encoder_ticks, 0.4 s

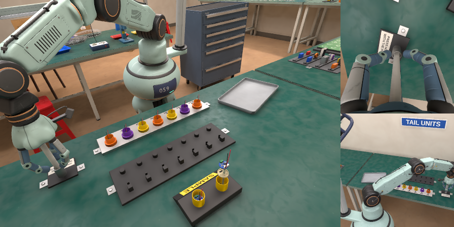R joints 55 57 50 9 67 -44, 369 -553 60, 0 0 -100, 97 -24 0, 30, tips 0 -23 146, 20 12 147, -20 12 147. Torso joints 227. Base. Camera 853 -441 439, -72 40 -57, 54 84 -9
2670,2693,2619,2146,2814,1551,30,0,-23,146,20,12,147,-20,12,147,227,0,0,2048

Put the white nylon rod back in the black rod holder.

2679,2653,2578,2143,2895,1555,30,0,-23,146,20,12,147,-20,11,147,227,0,0,2048
